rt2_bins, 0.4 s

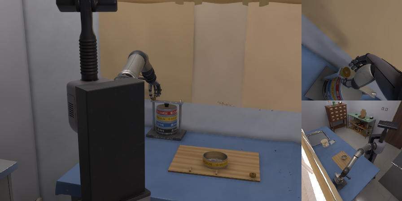R 497 -639 237, 0 0 -100, 40 -91 0, 37, tips 12 14 104, 17 64 105, 3 64 105, -10 65 102. Base. Camera -1193 630 800, 77 -57 -27, -59 -80 0

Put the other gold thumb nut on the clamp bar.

0 77 129 125 128 128 103 136 128 128 128 128 128 128 128 128 128 128 128 128 128 128 128
